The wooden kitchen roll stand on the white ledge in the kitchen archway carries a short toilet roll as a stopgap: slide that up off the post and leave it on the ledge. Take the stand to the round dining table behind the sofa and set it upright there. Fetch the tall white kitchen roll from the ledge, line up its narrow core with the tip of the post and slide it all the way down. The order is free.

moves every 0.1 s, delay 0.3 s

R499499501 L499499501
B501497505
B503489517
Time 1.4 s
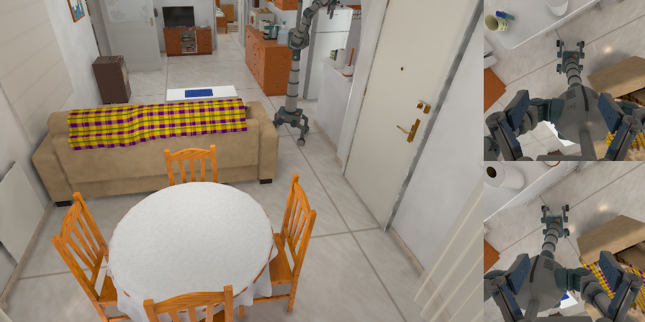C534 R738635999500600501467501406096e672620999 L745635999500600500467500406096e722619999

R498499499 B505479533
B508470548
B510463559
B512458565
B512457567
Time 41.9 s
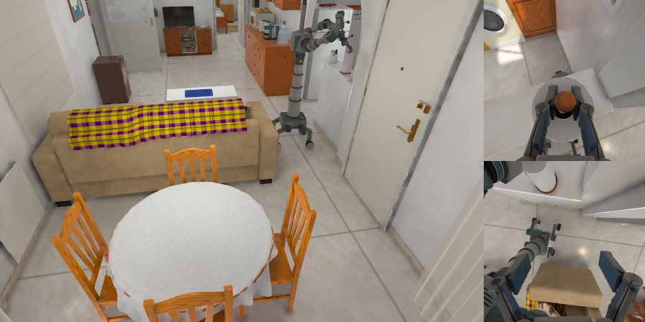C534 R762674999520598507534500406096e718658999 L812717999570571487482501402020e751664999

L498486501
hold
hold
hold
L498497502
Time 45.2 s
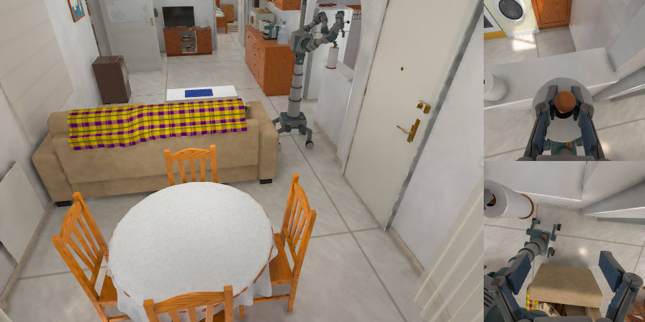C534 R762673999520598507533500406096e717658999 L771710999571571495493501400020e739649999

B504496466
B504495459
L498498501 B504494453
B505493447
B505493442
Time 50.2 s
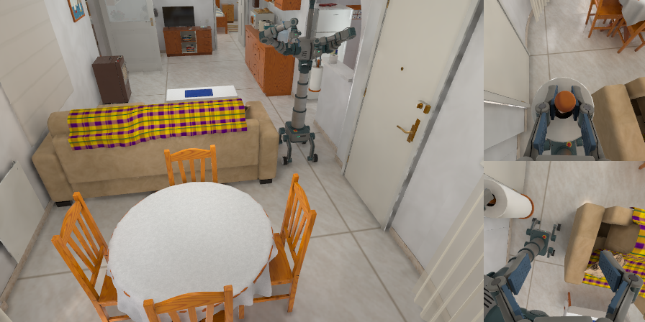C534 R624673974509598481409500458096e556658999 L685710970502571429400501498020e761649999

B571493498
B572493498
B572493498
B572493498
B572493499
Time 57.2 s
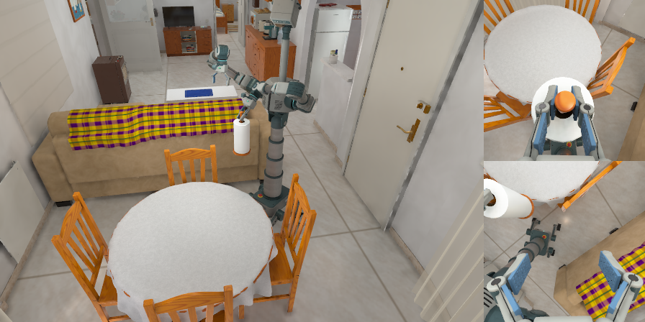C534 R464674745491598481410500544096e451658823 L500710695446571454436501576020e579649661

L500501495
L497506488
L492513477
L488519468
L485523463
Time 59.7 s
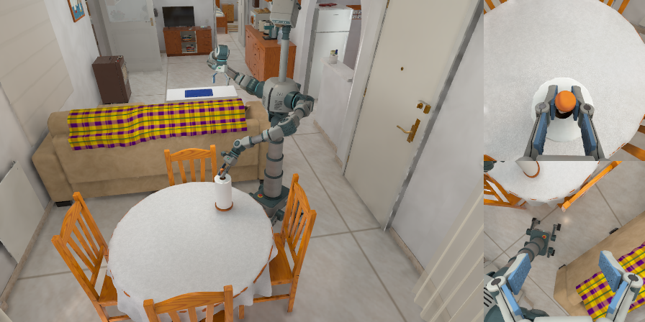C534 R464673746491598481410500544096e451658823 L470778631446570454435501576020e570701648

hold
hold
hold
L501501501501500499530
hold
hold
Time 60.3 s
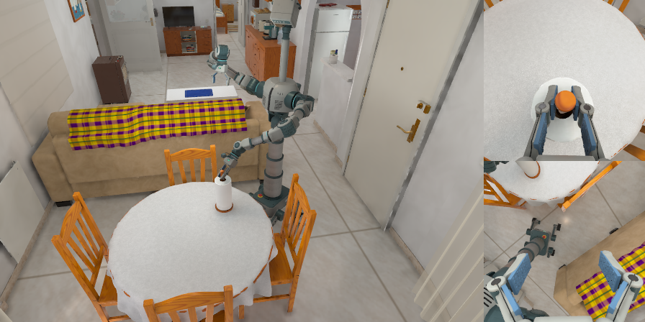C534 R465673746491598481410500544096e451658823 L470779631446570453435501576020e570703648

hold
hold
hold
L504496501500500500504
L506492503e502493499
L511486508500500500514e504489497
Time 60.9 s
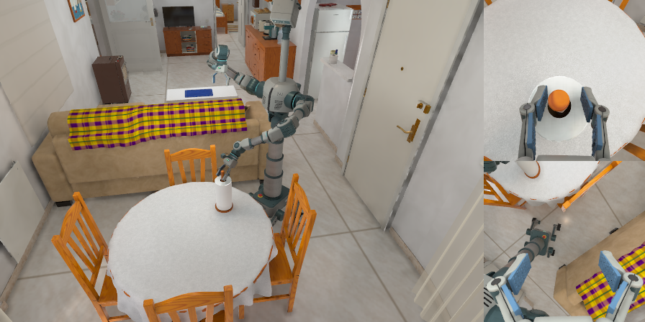C534 R464673746491598481410500544096e451658823 L469780631446571454435501576050e569703648

L517478514e512484493
L522471518500500500518e518480492
L525466520e518477493
L525467520500500500519e519476494
L523469518
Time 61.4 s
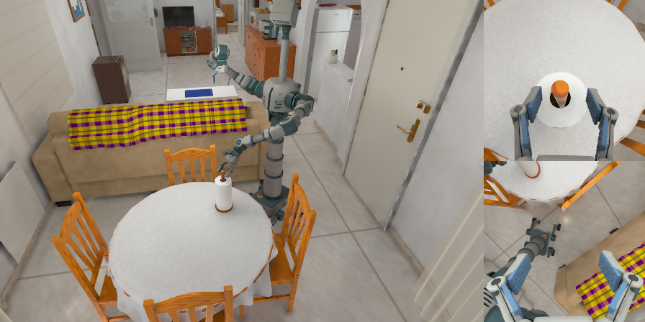C534 R464673746491598481410500544096e451658823 L475773635446571454435501576068e575695645

L519475515500500500509
L513483510
L508490505
hold
hold
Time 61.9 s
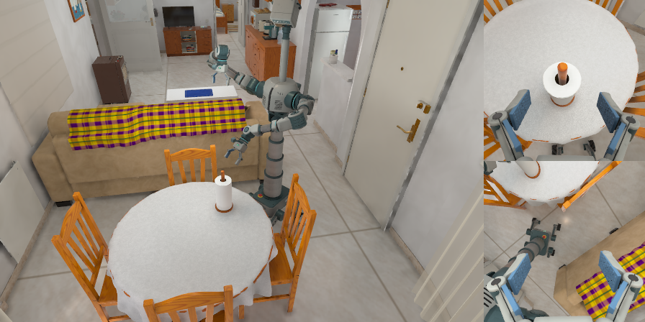C534 R465673746491598481410500544096e451658823 L486758645446570454436501577096e584685643

hold
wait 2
L501499501
hold
L501498500
hold
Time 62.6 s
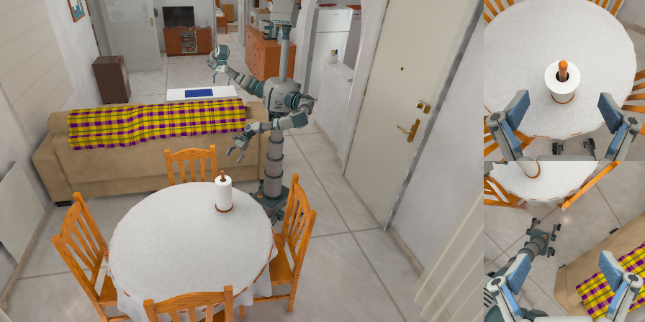C534 R465673746491598481410500544096e451658823 L487756646446571454436501577096e584685643

hold
hold
hold
hold
hold
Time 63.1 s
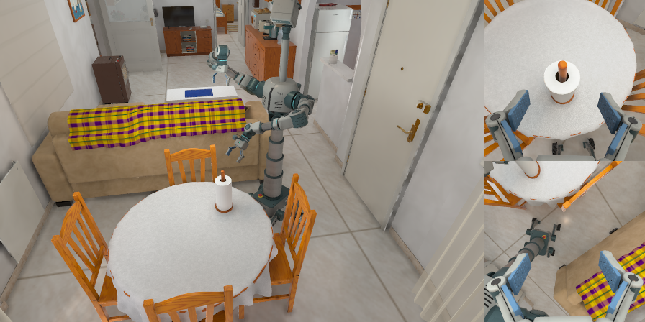C534 R464673746491598481410500544096e451658823 L487756645446571454436501577096e584685643

hold
hold
hold
hold
hold
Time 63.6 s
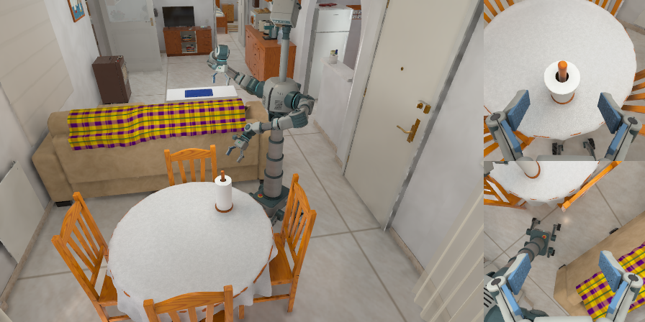C534 R464673746491598481410500544096e451658823 L487756645446571454436501577096e584685643

done
